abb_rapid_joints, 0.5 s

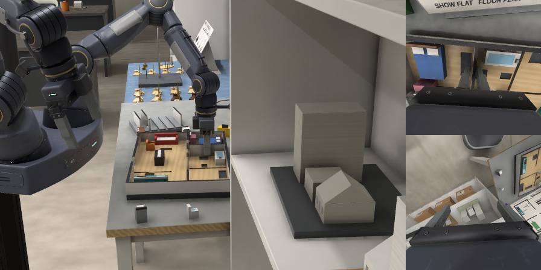R joints -5 -2 -30 104 -4 65 -25, 369 -370 339, 19 20 -96, 0 98 21, 110. L joints 37 51 29 100 -65 46 -131, 460 301 46, 0 0 -100, 27 -96 0, 16. Torso joints 589. Base. Camera 888 -1392 709, -24 91 -33, 97 25 -2
T_ROB_R: MoveAbsJ [-4.8,-2.2,-29.7,103.8,-4.0,64.9,-24.6], vmax, fine, tool0;
T_ROB_R: g_MoveTo 110.0;
T_ROB_L: MoveAbsJ [37.4,51.1,28.8,100.4,-64.8,46.1,-131.4], vmax, fine, tool0;
T_ROB_L: g_MoveTo 16.1;
Set_torso [589.2];
Set_base [0.0,0.0,0.0];

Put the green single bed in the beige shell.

T_ROB_R: MoveAbsJ [-4.8,-2.2,-29.7,103.9,-3.9,64.7,-24.7], vmax, fine, tool0;
T_ROB_L: MoveAbsJ [38.3,48.1,31.5,101.1,-62.5,48.8,-132.9], vmax, fine, tool0;
Set_torso [590.3];
Set_base [-0.2,-0.1,0.0];
